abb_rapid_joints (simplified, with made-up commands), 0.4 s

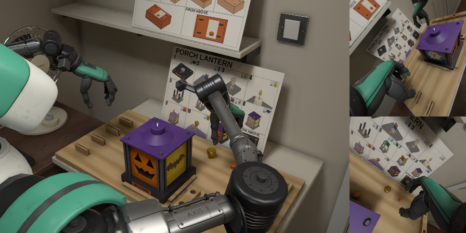R joints 91 33 -78 84 -125 75 -128, 643 -118 983, -1 0 -100, 100 -1 -1, 52, tips 15 13 124, 24 80 126, 6 80 125, -10 40 66, -22 39 59. L joints 120 73 -102 115 94 -60 10, 495 228 1045, 0 1 -100, -84 55 0, 41, tips 15 -19 124, 21 -75 126, 4 -75 125, -13 -75 122, -27 -77 109. Torso joints 242. Base. Camera -119 -508 1556, 69 51 -52, 59 -81 0
T_ROB_R: MoveAbsJ [90.7,33.5,-77.5,83.9,-124.8,74.9,-128.1], v10, fine, tool0;
T_ROB_R: g_MoveTo 52.3;
T_ROB_R: Set_thumb [14.9,12.8,124.5];
T_ROB_R: Set_index [23.8,79.8,125.6];
T_ROB_R: Set_middle [5.9,80.5,125.4];
T_ROB_R: Set_ring [-9.7,40.3,66.0];
T_ROB_R: Set_little [-21.5,39.2,59.4];
T_ROB_L: MoveAbsJ [120.1,73.0,-101.5,114.9,94.0,-60.2,9.8], v10, fine, tool0;
T_ROB_L: g_MoveTo 40.7;
T_ROB_L: Set_thumb [15.1,-18.9,124.4];
T_ROB_L: Set_index [21.2,-74.8,125.7];
T_ROB_L: Set_middle [4.0,-74.6,125.3];
T_ROB_L: Set_ring [-12.6,-74.9,121.7];
T_ROB_L: Set_little [-27.3,-77.1,109.4];
Set_torso [241.6];
Set_base [0.0,0.0,0.0];

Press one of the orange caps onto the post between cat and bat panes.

T_ROB_R: MoveAbsJ [84.8,32.6,-79.8,74.3,-127.2,63.7,-132.3], v300, fine, tool0;
T_ROB_R: g_MoveTo 52.4;
T_ROB_R: Set_thumb [15.0,13.4,124.5];
T_ROB_R: Set_index [23.8,79.9,125.6];
T_ROB_R: Set_ring [-9.9,40.6,65.5];
T_ROB_R: Set_little [-21.0,39.4,58.6];
T_ROB_L: Set_thumb [15.2,-18.7,125.1];
T_ROB_L: Set_index [21.1,-75.3,125.9];
T_ROB_L: Set_middle [4.0,-73.9,125.8];
T_ROB_L: Set_little [-27.1,-76.8,109.3];
Set_base [0.0,0.1,0.0];
